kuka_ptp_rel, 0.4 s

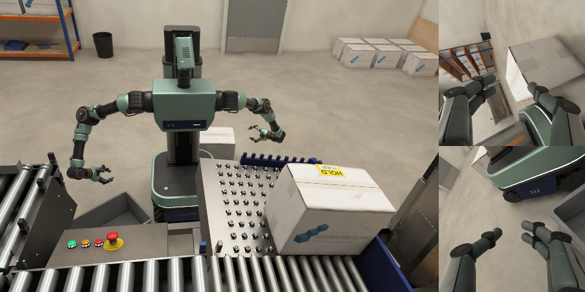R joints -44 60 79 96 -89 -27, 45 -457 291, -53 58 -61, 82 20 -53, 31, tips 0 -25 145, 12 24 147, -12 24 146. L joints -58 48 45 -93 92 -39, -283 503 333, -67 -66 -35, 43 4 -90, 53, tips 0 35 146, 12 -35 146, -12 -35 147. Torso joints 263. Camera 1452 -63 1613, -77 15 -62, 14 99 7

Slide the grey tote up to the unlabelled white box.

R: PTP_REL {A1 3.31, A2 1.78, A3 2.52, A4 -4.66, A5 5.70, A6 -7.21}
R: GRIP(31.8)
L: PTP_REL {A1 -0.38, A2 -0.47, A3 0.80, A4 -0.33, A5 -1.76, A6 -7.34}
L: GRIP(52.7)
